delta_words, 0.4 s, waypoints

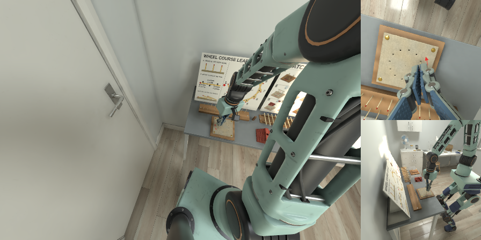R 223 571 352, 1 100 0, -96 1 -30, 1. Camera 647, 0 84 54, 100 0 0

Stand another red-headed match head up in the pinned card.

R down 5 close 1
